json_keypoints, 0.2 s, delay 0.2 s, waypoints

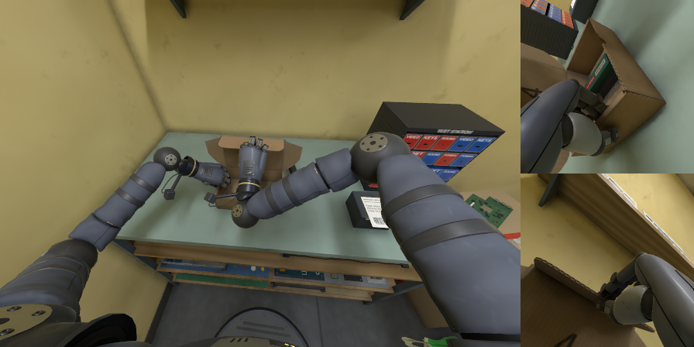R 575 94 232, 96 2 -26, 26 1 96, 0, tips 15 41 124, 21 53 126, 5 53 125, -13 52 121, -27 50 108. L 544 216 52, 38 -4 -92, -1 100 -5, 5, tips 15 -38 124, 21 -57 125, 5 -58 125, -12 -58 121, -28 -57 109. Base. Head 7 46. Camera 129 10 572, 69 8 -72, 12 -99 0
{"right": {"points": [458.8, 91.9, 263.2, 571.9, 93.7, 221.9, 577.2, 93.8, 241.2], "thumb": [15.3, 40.7, 124.4], "index": [21.0, 52.6, 126.2], "middle": [5.1, 53.1, 124.8], "ring": [-13.1, 52.0, 121.1], "little": [-26.9, 50.1, 108.0]}, "left": {"points": [499.0, 221.7, 163.4, 544.4, 228.8, 51.8, 544.6, 203.8, 53.1], "thumb": [15.3, -37.6, 123.9], "index": [21.1, -57.2, 124.8], "middle": [4.6, -58.0, 124.8], "ring": [-12.3, -58.2, 121.2], "little": [-27.6, -57.3, 109.0]}, "base": [0.0, 0.0, 0.000], "head": [0.120, 0.800]}

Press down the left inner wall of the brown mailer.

{"right": {"points": [458.3, 91.3, 276.6, 570.7, 92.6, 233.4, 576.3, 92.8, 252.6], "thumb": [15.3, 38.2, 124.2], "index": [21.5, 55.3, 126.3], "middle": [5.2, 55.6, 124.8], "ring": [-13.1, 54.6, 121.1], "little": [-26.9, 52.1, 108.0]}, "left": {"points": [499.3, 222.1, 164.0, 545.0, 230.6, 52.5, 545.3, 201.8, 54.1], "thumb": [15.3, -35.5, 124.1], "index": [21.2, -60.1, 124.9], "middle": [4.4, -60.8, 124.9], "ring": [-12.4, -61.0, 121.2], "little": [-27.6, -59.7, 109.0]}}
